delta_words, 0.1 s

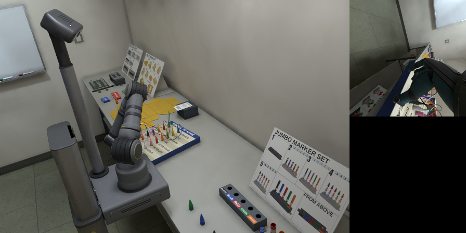R -418 918 1424, 36 90 25, -58 0 82, 48, tips 13 -2 103, 12 80 104, 5 36 63. Base. Camera 981, -6 45 89, 99 14 0

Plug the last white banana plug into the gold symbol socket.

R right 17 down 32 away 8 tipnear 1 cw 1 tipleft 1 open 1t499500500i501500499m500500499 B500500500
